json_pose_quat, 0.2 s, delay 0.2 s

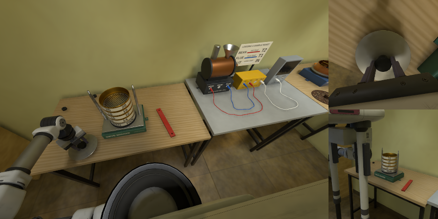R 612 387 28, 1 0 -100, 71 -71 1, 41. Base. Camera 245 -16 675, 63 -13 -77, -20 -98 0
{"arm": {"position": [0.612, 0.387, 0.028], "rotation": [0.001, 0.924, 0.382, 0.005], "gripper": 0.041}, "base": [0.000, 0.000, 0.000]}

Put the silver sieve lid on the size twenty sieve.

{"arm": {"position": [0.612, 0.386, 0.050], "gripper": 0.001}}
